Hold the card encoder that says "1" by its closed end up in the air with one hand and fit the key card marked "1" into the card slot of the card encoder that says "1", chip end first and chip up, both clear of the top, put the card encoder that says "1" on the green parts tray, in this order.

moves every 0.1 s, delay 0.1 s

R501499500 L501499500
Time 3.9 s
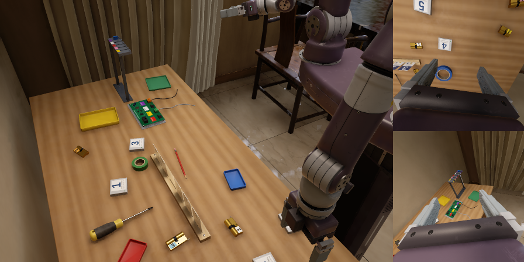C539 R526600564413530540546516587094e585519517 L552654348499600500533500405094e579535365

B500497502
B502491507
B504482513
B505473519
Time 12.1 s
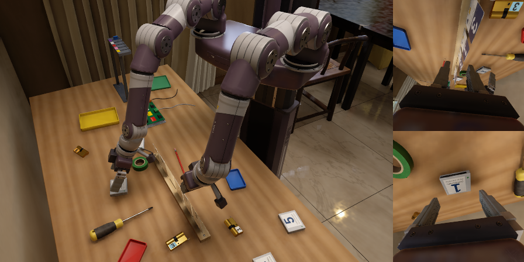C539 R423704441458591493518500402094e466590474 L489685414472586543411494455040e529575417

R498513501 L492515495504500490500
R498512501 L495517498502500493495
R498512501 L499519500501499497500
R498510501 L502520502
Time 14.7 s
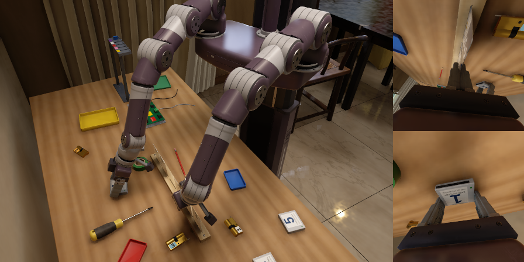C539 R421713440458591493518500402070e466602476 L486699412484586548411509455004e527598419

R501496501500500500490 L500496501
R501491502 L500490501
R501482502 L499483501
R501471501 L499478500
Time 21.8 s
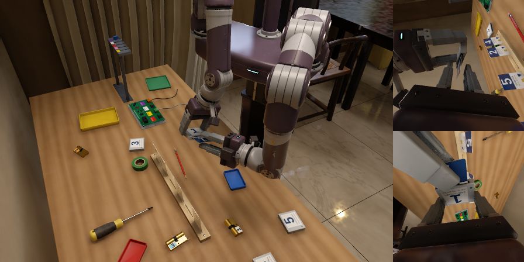C539 R492662456466593512413474457070e511544475 L500659442415503552486595472028e549589407

L515495479499497500500
L509493480499492499500
R496499504501500500500 L502492481500487497500
R491500508501501501500 L497491483499482496500
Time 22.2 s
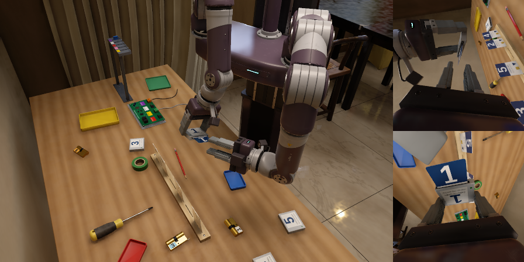C539 R492662456466593512413474457070e511544476 L506657432412504547488595471028e557587403

R482502516502502502500e497501501 L497492484499477494500e505483497
R471504526504503503500e483504502 L501494483499475491500
R463504535505504503500 L507497483499475488500
R461503543505503503500 L512499487499477487500
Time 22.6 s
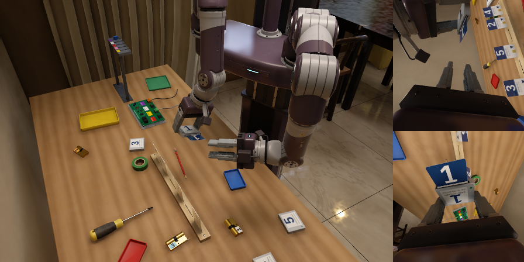C539 R484663463464592517413474459070e506545476 L505654424402513517507595469028e560579402

R462502550504502502500 L515501492500481487500
R464502553504502501500 L516502497500485488500
R468502555504503500500 L516502499500488490500
R472503558504502500500 L514502500501491491500
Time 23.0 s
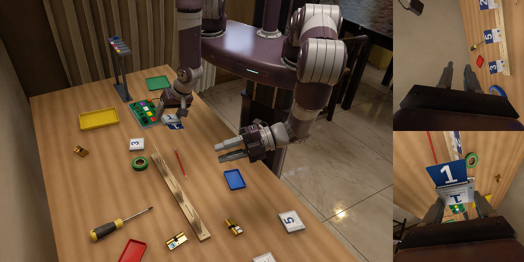C539 R468664483464590524412475461070e493545481 L512654419406531488534591474028e562572404

R477503560504502500500 L510502501501493493500
R480502561503502500500 L507501502500496496500
R483502562503502499500 L504500502500498498500
R486502563504502499500 L501499501
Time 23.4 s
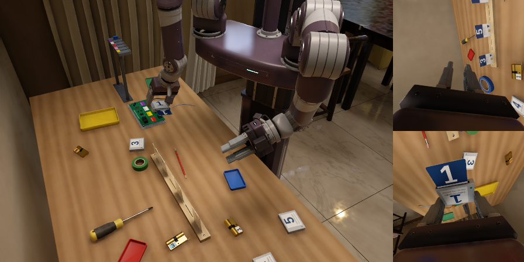C539 R459666504465589529410478462070e480546493 L516655419411541479545587479028e563570404

R490503563504502499500
R493503563503502498500
R495503563503502498500
R498503564503502498500 L501499501
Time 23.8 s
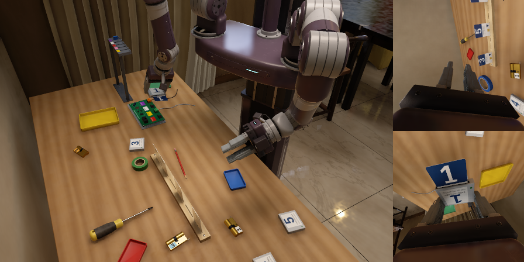C539 R453668535469589534408482464070e468548513 L517655419412542478546586480028e562569404

R501503564503502498500
R505503564503502498500
R507504563503502497500
R510504562502502497500
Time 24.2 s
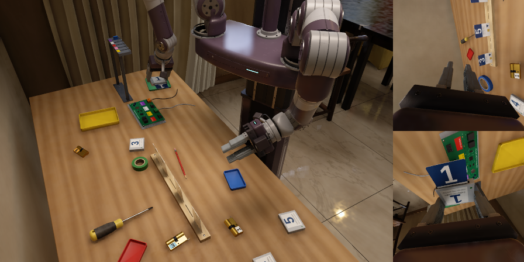C539 R453670562474589537407487466070e462550540 L517655419412542478546586480028e562569404

R512504562502502496500e515504560
R513504563502503496500e520504553 Le500500500
R509504562502503496500
R501504561502502495500
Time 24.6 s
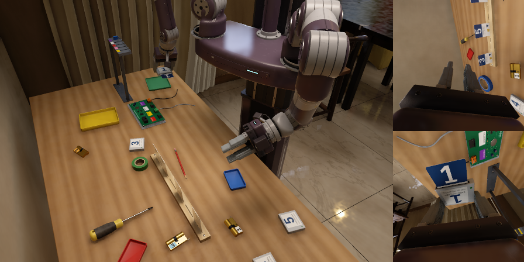C539 R458672589480590539405492468070e468552566 L517655419412542478546586479028e562569404

R491507559501502495500
R483511553500502496500
R483517540
R489524522501501499500
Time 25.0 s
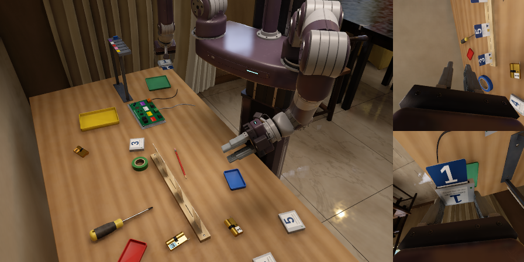C539 R456675611486591540404498471070e470556582 L517655419412542478546586479028e562569404

R496523509
R499516502
R500509500
hold
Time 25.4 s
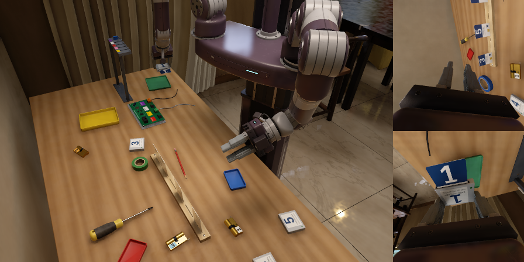C539 R452686620488591541404500472070e467566586 L517655419412542478546586479028e562569404

hold
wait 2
R501499499
R502499498 L502500498
hold
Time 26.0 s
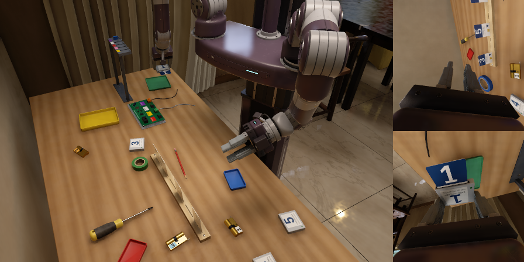C539 R452687620488591541404500472070e467567587 L517655419412542478546586479028e562569404

hold
hold
R498504502
R495509506
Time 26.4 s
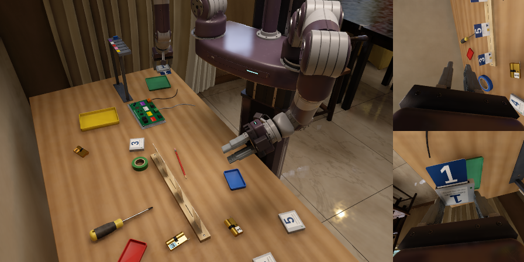C539 R452687620488591541404500472070e467567586 L517655419412542478546586479028e563569404

R490517512
R486524517
R484527520
R484527520
